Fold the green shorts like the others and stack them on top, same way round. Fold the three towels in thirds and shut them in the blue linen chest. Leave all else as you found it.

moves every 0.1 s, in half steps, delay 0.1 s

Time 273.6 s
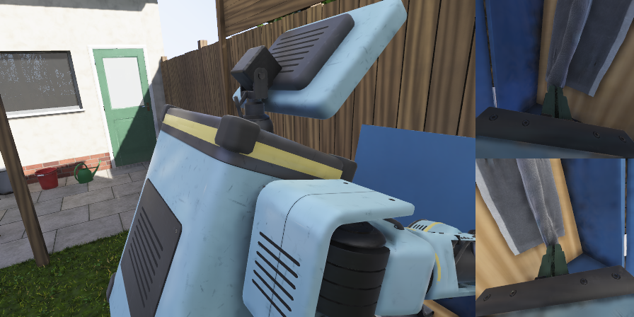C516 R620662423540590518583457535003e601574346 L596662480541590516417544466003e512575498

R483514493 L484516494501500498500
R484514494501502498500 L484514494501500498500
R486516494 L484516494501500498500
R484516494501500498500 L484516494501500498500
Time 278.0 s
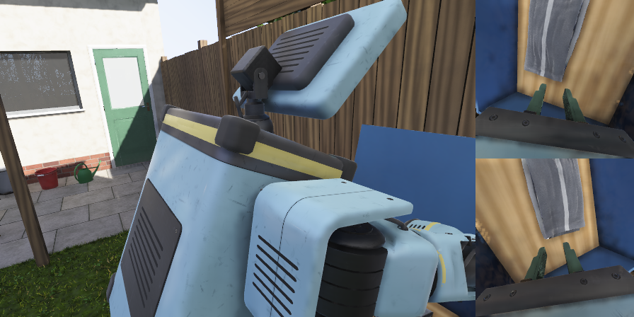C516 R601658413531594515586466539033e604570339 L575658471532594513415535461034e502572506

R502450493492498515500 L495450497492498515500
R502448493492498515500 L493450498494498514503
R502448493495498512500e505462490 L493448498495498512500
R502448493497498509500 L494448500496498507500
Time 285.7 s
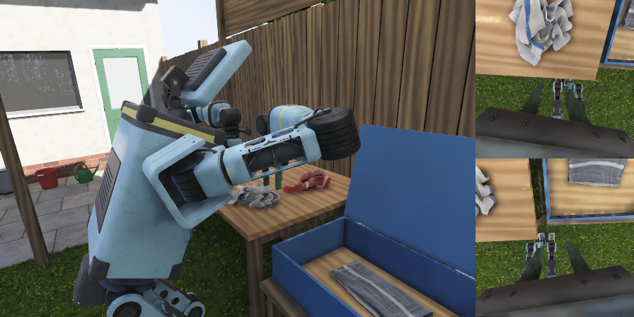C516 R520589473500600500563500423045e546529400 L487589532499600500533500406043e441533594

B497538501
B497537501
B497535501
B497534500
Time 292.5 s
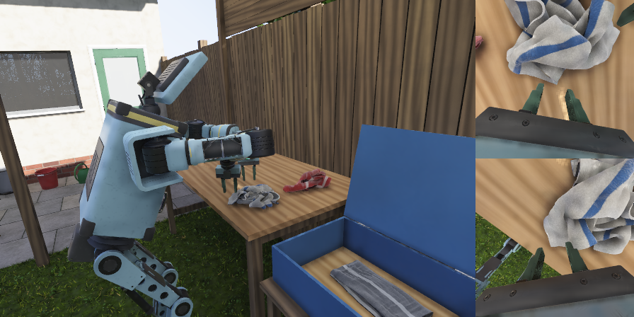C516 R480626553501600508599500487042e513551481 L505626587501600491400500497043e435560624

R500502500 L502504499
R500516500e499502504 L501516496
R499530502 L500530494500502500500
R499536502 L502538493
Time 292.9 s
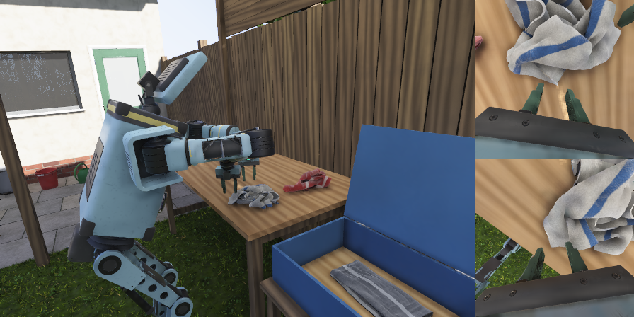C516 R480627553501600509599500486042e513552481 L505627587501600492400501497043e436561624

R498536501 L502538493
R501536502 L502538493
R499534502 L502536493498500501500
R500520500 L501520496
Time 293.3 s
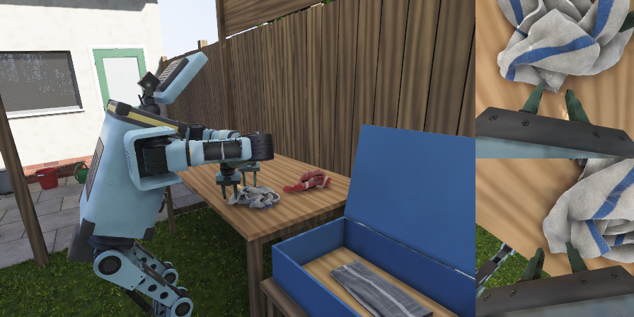C516 R480635553501600509599500486042e512556482 L506636585501600492400500498043e436566622

R500506500
hold
hold
hold
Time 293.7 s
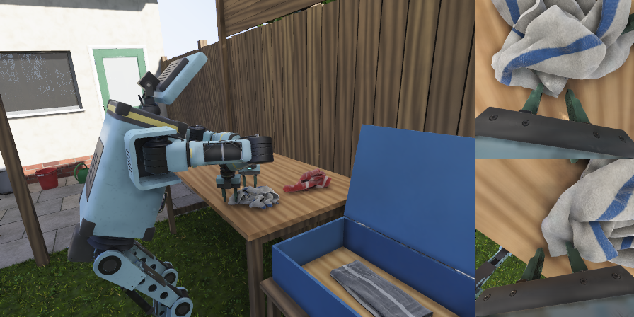C516 R479638553501600509599500486042e512558483 L506638584500600491400500498043e437567621

R500502500 L500504500
R500506500 L500506500
R500508500 L500508500
R501506502 L502508499
R501506502 L499508498
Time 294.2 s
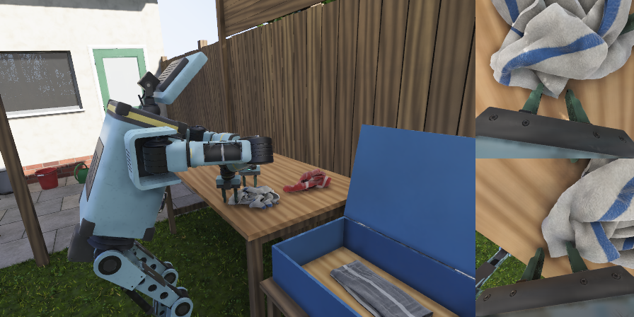C516 R479639553501600509599500486042e512559483 L506639585500600491400500498043e437568621

R500506500 L499508498
R500506500 L500506500
R500506500 L500506500
L500508500
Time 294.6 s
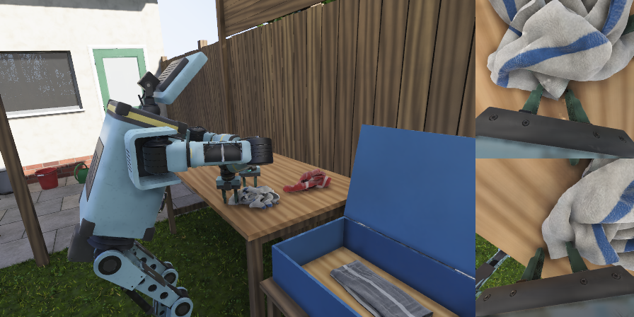C516 R480640554501600509599500486042e512560483 L506641584501600491400500498043e437569620

R500506500 L500508500
L500508500501500502500
R500506500500498500494 L500508500501500502493
hold
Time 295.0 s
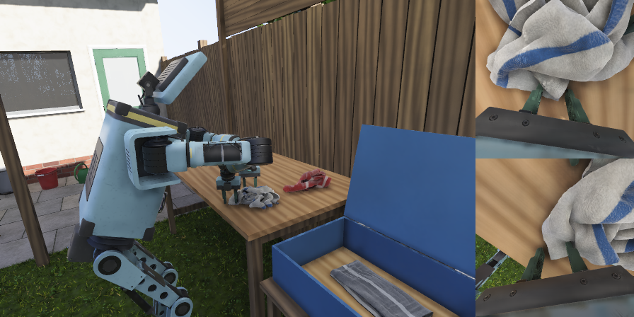C516 R480640554502600509599499487041e512560483 L506641584501600491400500498043e437569620

R500504500499500502494 L500508500501500502493
R502504499 L500508500501500502494
R502506499501500502493 L500508500499500502493
R502506499 L500508500
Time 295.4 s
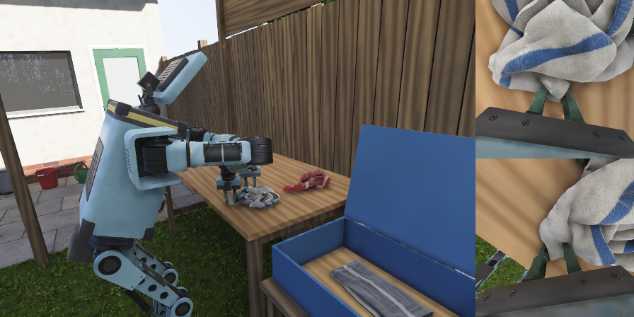C516 R480640554502600509599499487024e512560483 L507641584501600491400501498025e437569620

R501506498501500502494 L500508500501500502493
L502508499
R502506499498500501494 L500506500501500502493
R504508499 L502508499
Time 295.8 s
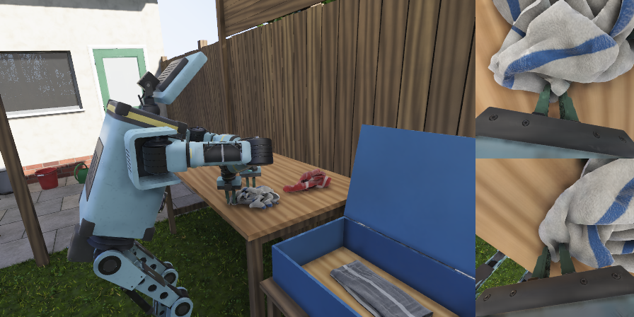C516 R480640554501600509599500487018e512560483 L507641584501600491400501497018e437569619

R502508499499500502496 L500508500499500502495
R504506499 L502506499
R502506499500500500497 L500508500501502502497
R504508499500500500500 L502508499
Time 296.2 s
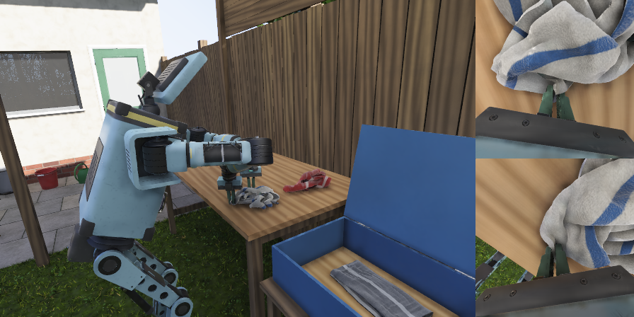C516 R481640554501600509599500487004e512560483 L508641584501600491400500497006e438569619

L502508499500500500497
hold
R502506499
R502506499498500501504 L500508500499500502504
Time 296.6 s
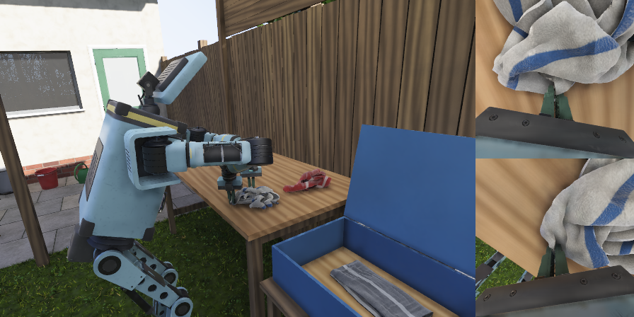C516 R481640554501600509599500487004e512560482 L508641584501600492400501498005e438569618

hold
hold
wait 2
R501494498 L500494500
R503480497 L498480501500498500500
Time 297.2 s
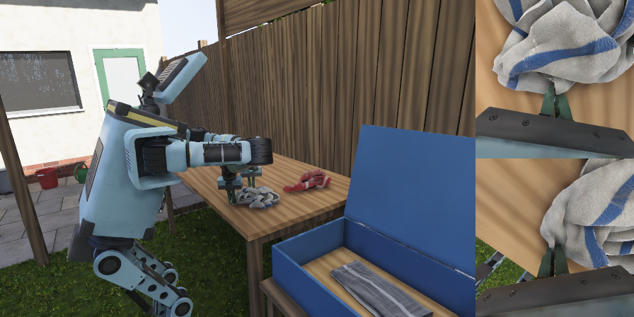C516 R481640554501600509599500487004e512560483 L508641584500600491400500498005e438569618

R504468499501498502500 L498468501
R502462499 L496460501501498502500
R501462498 L496458501
R503460497500498500500 L495458504500498500500
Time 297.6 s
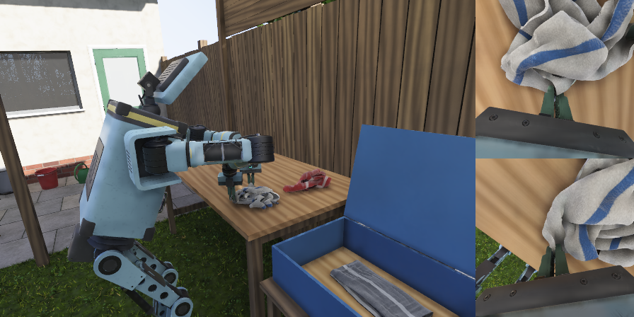C516 R482634553501600509599501488004e513557481 L507635584500600491400500496005e437566620

R505456496500494500500e502468491 L493454504500496500500
R509452495498492501500 L491450505501494502500
R513446494498490501500 L487448506501494502500e492466515
R516444491500490500500 L486444508501492502500e489464518
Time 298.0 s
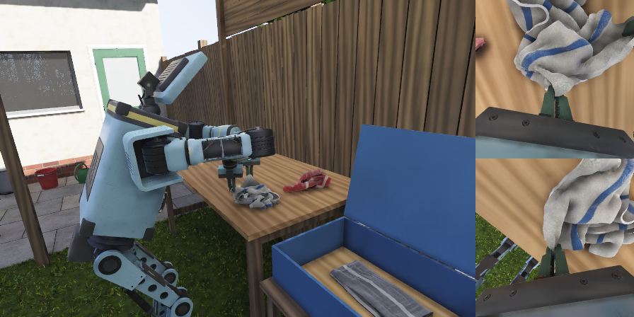C516 R483624552500600508600500492004e513550479 L506624585500600492400500494005e436561623

R518442490500490500500 L484442511501492502500e487466519
R520442492498490501500 L484442511502494499500
R520442492498490501500 L484442511502494499500
R520444492498490501500 L484444509501492502500
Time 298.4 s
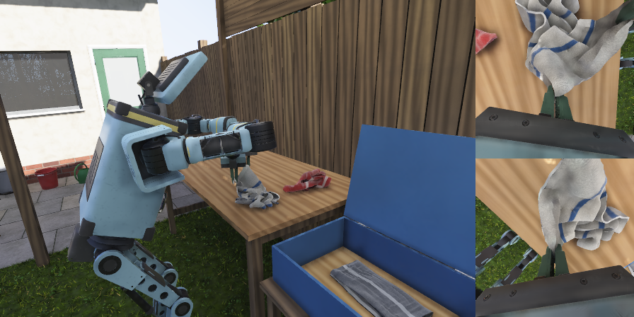C516 R487611550500600508600501499004e513543474 L503611587501600493401500488005e433553627

R520446492498488499500 L486446508501492502500
R519450494498486499500 L486450508502492501500
R520452496498486501500e497474489 L486452508502490501500
R521452494498488501500 L486450508502490499500
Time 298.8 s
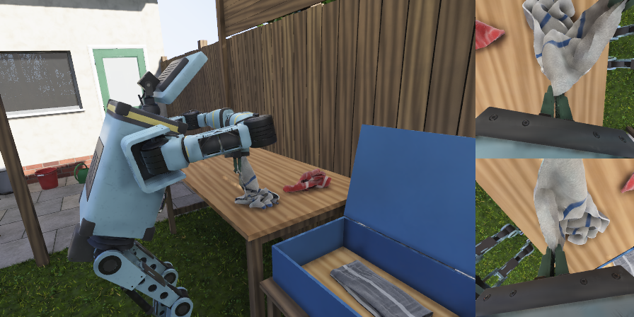C516 R491601549499600507600500507004e513538471 L500601589501600493401500483005e431547630

R521452494498488499500 L483452507502492501500e486466508
R522452496498488499500 L485454507501492502500
R522452496498486501500 L486452508501490502500
R524452495498486501500 L486454508502490501500
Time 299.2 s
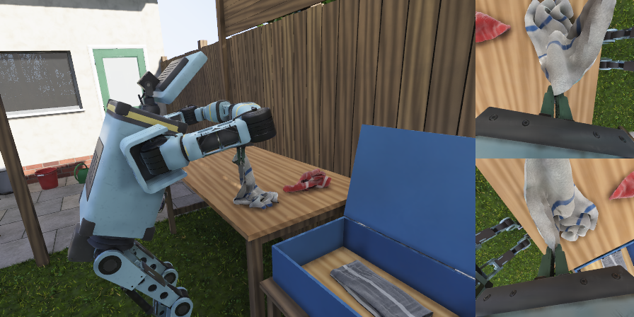C516 R496590548499600505599500517004e512533469 L497590591501600495403500477005e428541631

R522452498498488499500 L486450508502490499500
R520450498498488499500 L485450507502490501500
R520448498498488499500 L485448507502490501500
R520448498499488498500e492474500 L487448506502492501500
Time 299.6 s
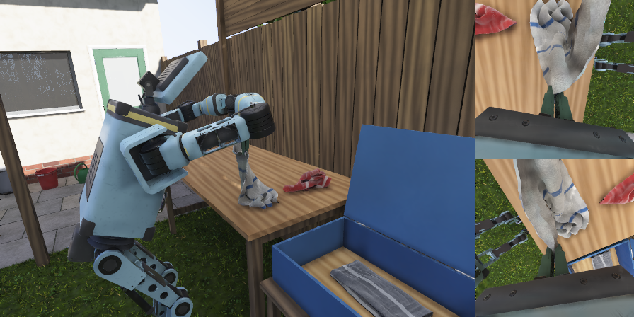C516 R501577547499600503596501527004e511529468 L493578593501600497405499468005e426535632

R520446498499488498500e490472503 L487446506502492501500
R520446498498488499500e491476505 L485446505502490501500
R518446499498488501500 L485444505502490501500
R518442499498488499500 L487440504502490501500e483452493
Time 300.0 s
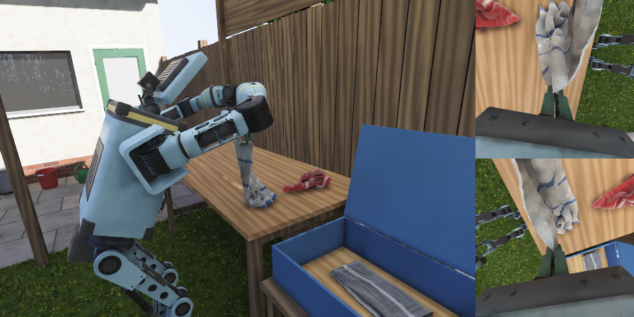C516 R505567547499600502594500535004e509524469 L490567594500600498407500463005e425529632

R518442499498488499500 L487444504502492501500e482444489
R517446501498490499500 L487446504502492499500e480448489
R513468500498494499500 L490468503500494500500e488468493
hold
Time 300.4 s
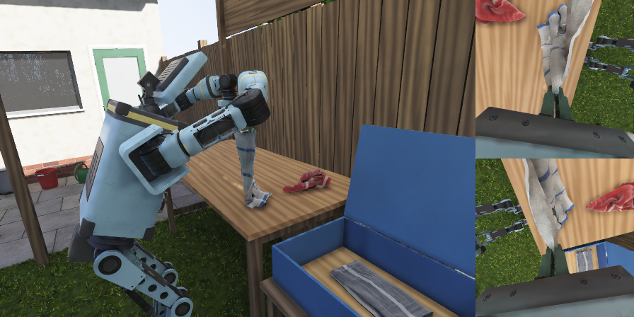C516 R510553546499600500590500543004e507519472 L487553595500600500410500456005e421519630

hold
R500502500 L502502499
hold
hold
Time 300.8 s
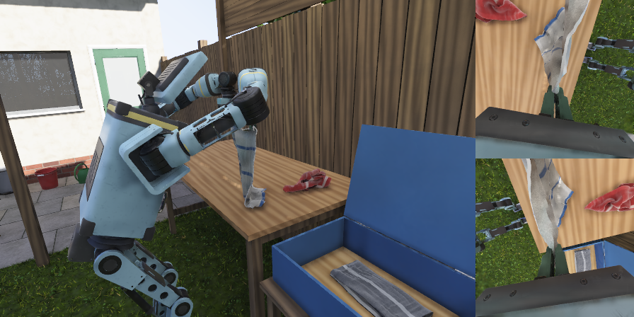C516 R511552546500600500590500544004e507518472 L487552595500600500411500455005e420517629

hold
L499500498
hold
hold
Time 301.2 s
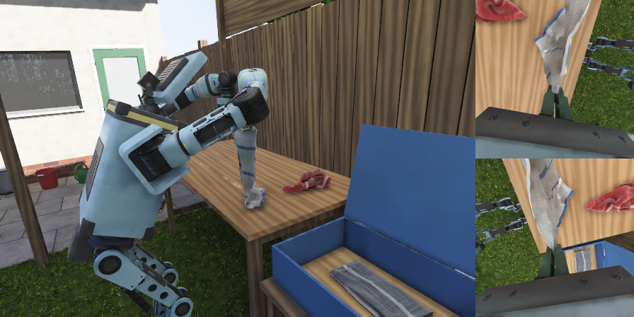C516 R511552546500600500590500544004e507518472 L487552595500600500411500455005e420517629

hold
hold
hold
hold
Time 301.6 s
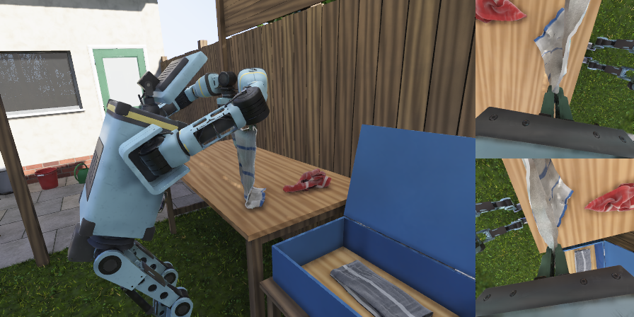C516 R511552546500600500590500544004e507518472 L486552595500600500411500455005e420517629

hold
hold
R496478495501498502500e492482494 L492478500
R493456490e483464493 L483456499499498502500e487472491
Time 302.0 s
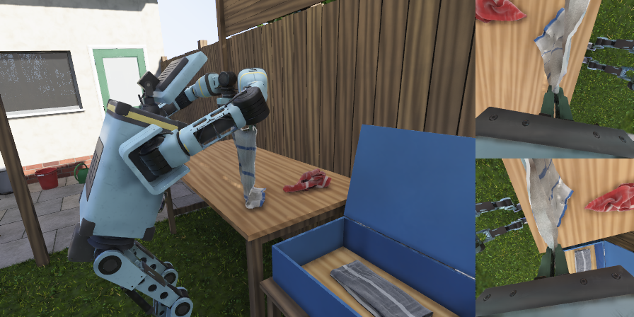C516 R511552546500600500590500544004e507518472 L487552595500600500411500455005e420517629

R490448486501496502500e482464495 L479448498e482460489
R486452488499496502500 L476454497499498502500e483466491
R486456488 L476454497499496502500
R485460486499496502500 L475458495
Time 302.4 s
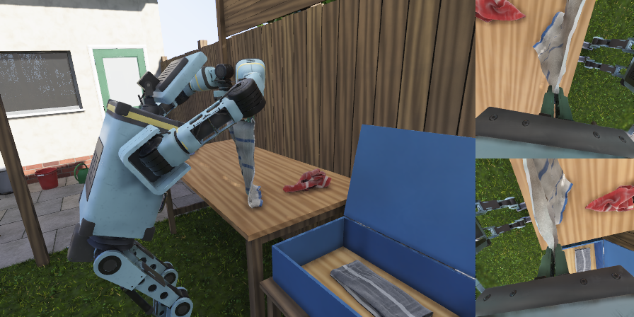C516 R508541544498600500589502546004e503511471 L482541594499600499411498454005e417510628

R483460484 L473460493499498502500
R480460483499498502500 L472462492499498502500
R476464484497498503500 L470464490499498504500
R476468482495498506500 L469468488498500507500
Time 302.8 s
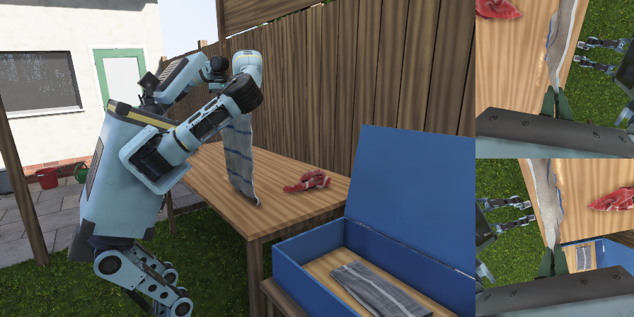C516 R505533541497600499588503548004e501508470 L477532593497600498412497453005e414506627

R473470481496500507500 L467470487496500507500
R471470480496500507500e486480489 L464470486496500507500e484482496
R466470477495500506500e481472485 L462470484496500507500e480478496
R461472476495500506500e480470481 L459470483498500507500e477476494
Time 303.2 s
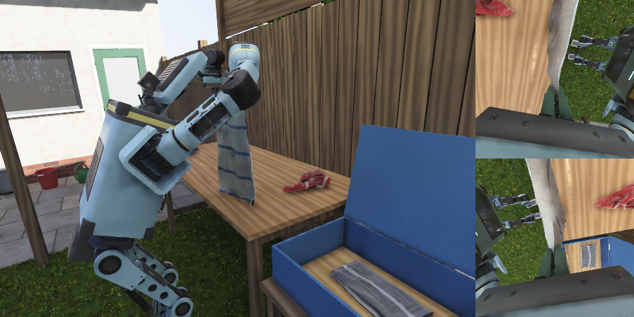C516 R499526537492600496587509548004e499504469 L469526590492600496412491453005e412503626

R461476474496500507500e479472479 L457474482498500507500e474474495
R461476474496500507500e479476479 L457476482496500507500e471474494
R458478473496500507500e479478479 L457478482496500507500e472478496
R457482473495500506500e482482480 L457482482496498507500e474482497
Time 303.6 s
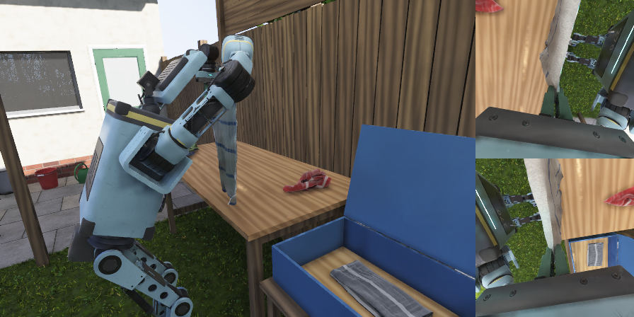C516 R490520531487599494587514547004e494498464 L460520586488599493413486453005e406497625

R474490483497500503500e490490488 L472488490e483488499
R494498493
hold
hold
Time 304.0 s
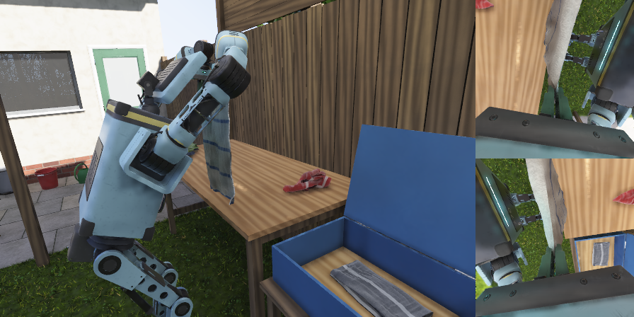C516 R484517528485599493586517547004e492496462 L454517583485598491414483453005e402495624

hold
hold
hold
L501502502
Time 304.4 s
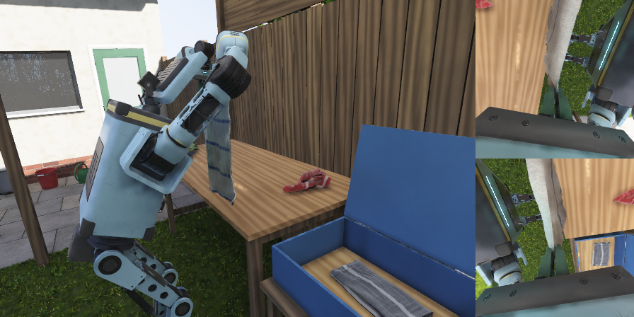C516 R484517528484598493586517547004e492496462 L454517583485598491414482453005e403495624

hold
hold
hold
hold
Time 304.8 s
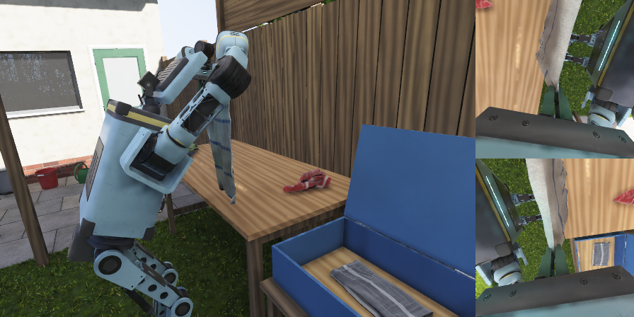C516 R484517528484598493586517547004e492496462 L454517583485598491414482453005e403495624

hold
hold
hold
hold
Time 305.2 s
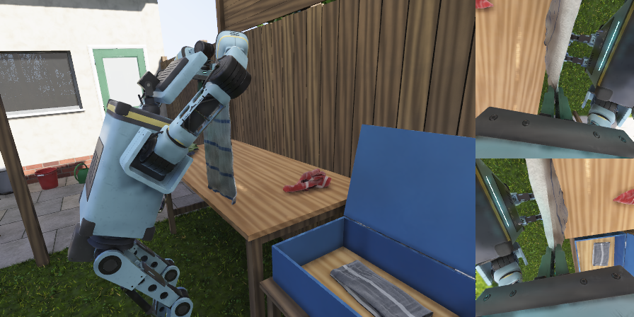C516 R484517528484598493586517547004e492496462 L454517583485598491414482453005e403495624

B500501500
B498504500
B496510499
B494516499
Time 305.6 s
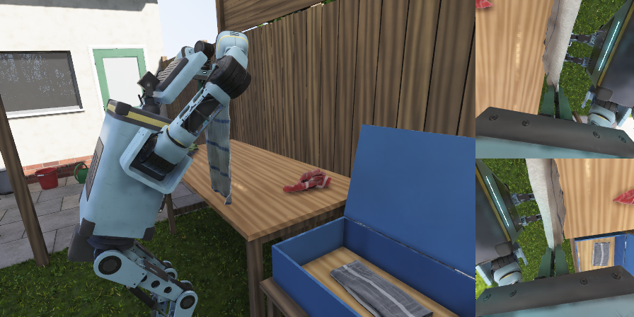C516 R484517528484598493586517547004e491496462 L454517583485598491414482453005e402495625

B492522499
B490526498
B488530498
B487533498
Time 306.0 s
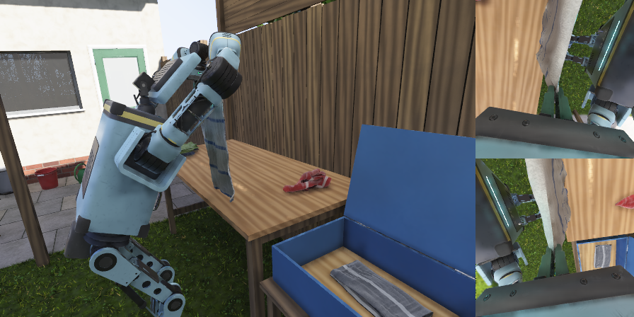C516 R476517534484598493587517547004e484496468 L447517589485598491413482453005e395495631

B486534498
B486534498
B487533498
B488532498
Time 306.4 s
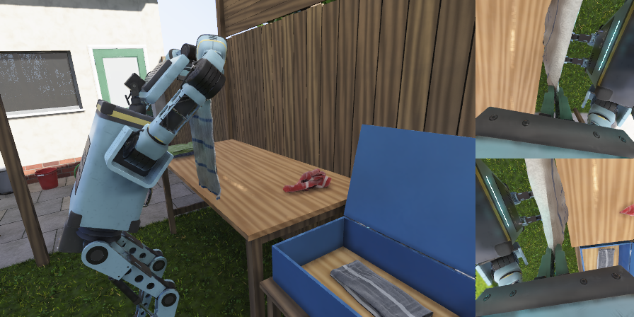C516 R463517544484598493587517546004e471496477 L434517599485598491413482454005e383495641

B489529498
B490525498
B492519498
B495514499
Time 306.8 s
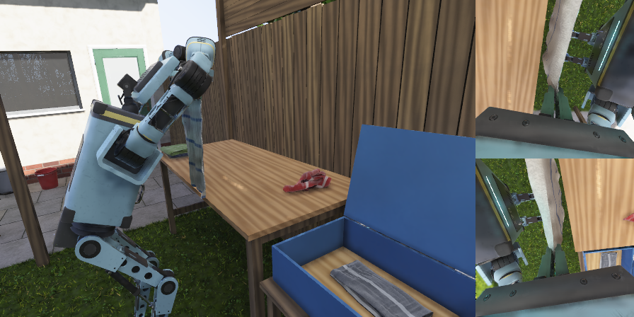C516 R453517553484598493587517546004e460496486 L424517608485598491413482454005e373495649

B497508500
hold
hold
hold
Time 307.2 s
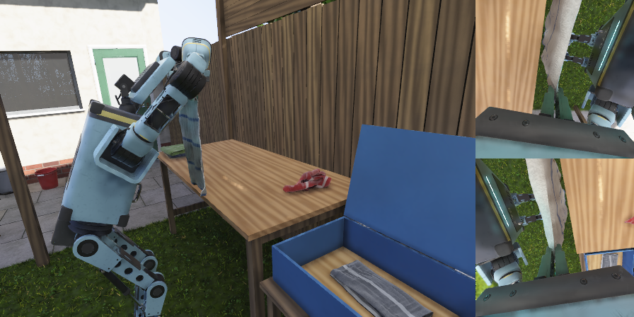C516 R449517555484598493587517546004e456496488 L421517610485598491413482454005e370495652

hold
hold
hold
hold
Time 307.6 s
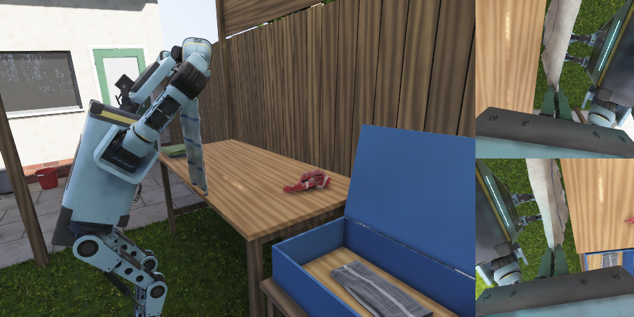C516 R450517555484598493587517546004e457496488 L421517610485598492413482454005e370495652

hold
R500500500500500500500 L500500500
hold
hold
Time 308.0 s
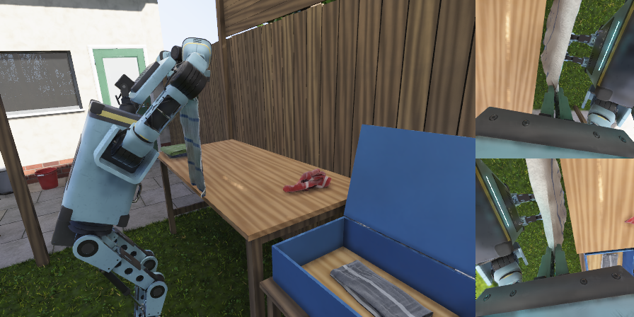C516 R450517555484598493587517546004e457496488 L421517610484598492413482454005e370495652

hold
hold
hold
hold
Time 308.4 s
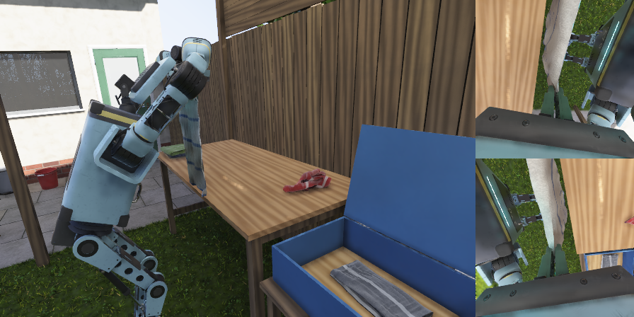C516 R450517555484598493587517546004e456496488 L421517610484598492413482454005e370495652

hold
hold
hold
hold
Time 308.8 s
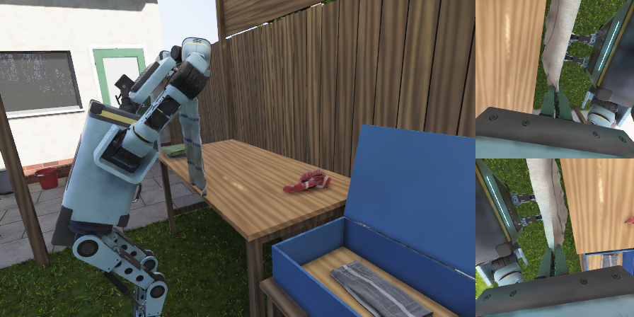C516 R450517555484598493587517546004e456496488 L421517610484598492413482454005e370495652

hold
R501504498 L501502502
R497514497498500501500 L496514499
R494526495496498501500 L490526495499498502500
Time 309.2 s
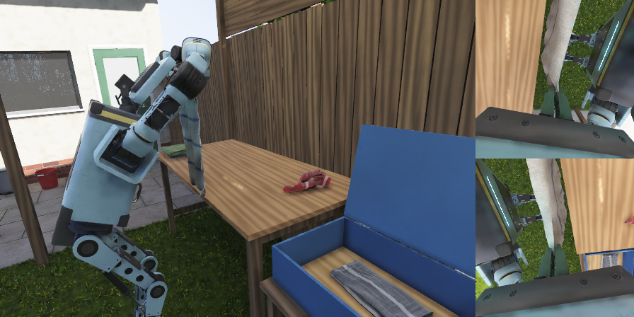C516 R449517555484599493587517546004e457496488 L421517610484598492413482454005e370495652

R494536495497498503500 L488536495
R495544497497498503500 L489542497499498504500
R495550497e512514490 L493548498
R497554497496500501500e511516488 L496554499499498502500
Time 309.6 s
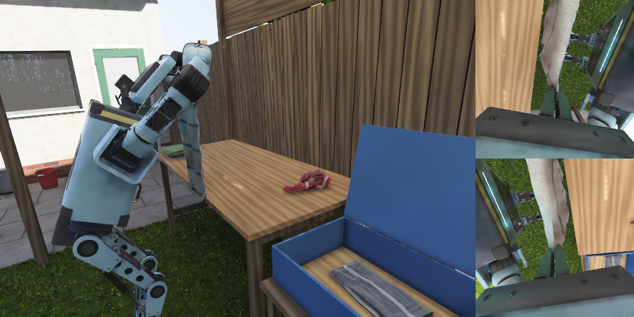C516 R448523554483598492586519547004e459499486 L419523608483598491413481454005e369497655

R499564498498500501500e516522489 L498564501e496520522
R502576499e519528486 L499574502e496522522
R502580499499500498500e519528486 L501580502499500498500e499526523
R502582499501500498500e520530490 L502582501501500498500e503530524
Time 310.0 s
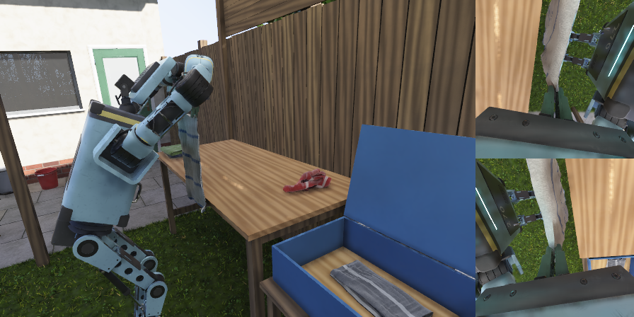C516 R447535554482598491586520547004e462503484 L418535608482598490414480453005e369501660

R507578502503500495500e518526490 L505576503503500495500e504526520
R512572505502500493500e515524493 L510570505504500493500e503522516
R517566507504500493500e514522498 L516566510504500493500e504522513
R520562511503500491500 L519562513504500493500e508522512
